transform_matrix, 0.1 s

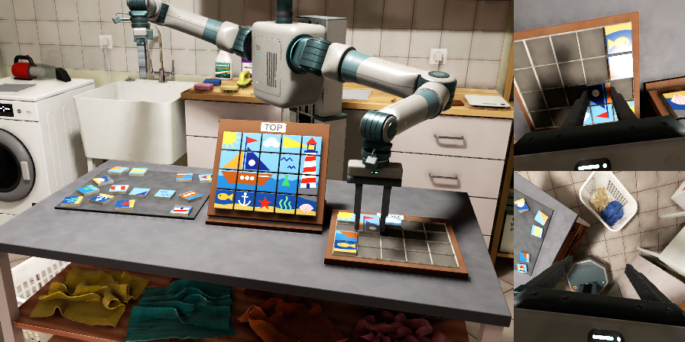R 508 -278 301, 0 0 -100, -35 -94 0, 128. L 288 765 40, 0 0 -100, 74 -67 0, 51. Base. Camera 1128 1608 610, -48 -81 -35, -86 51 0
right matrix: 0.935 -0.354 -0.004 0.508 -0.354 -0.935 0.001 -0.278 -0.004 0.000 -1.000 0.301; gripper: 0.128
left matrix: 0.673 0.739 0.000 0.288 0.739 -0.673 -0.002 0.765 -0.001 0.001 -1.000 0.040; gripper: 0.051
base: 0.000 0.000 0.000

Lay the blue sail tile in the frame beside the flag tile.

right matrix: 0.935 -0.354 -0.004 0.508 -0.354 -0.935 0.003 -0.278 -0.004 -0.001 -1.000 0.301
left matrix: 0.673 0.739 0.001 0.288 0.739 -0.673 -0.002 0.765 -0.001 0.002 -1.000 0.038; gripper: 0.066
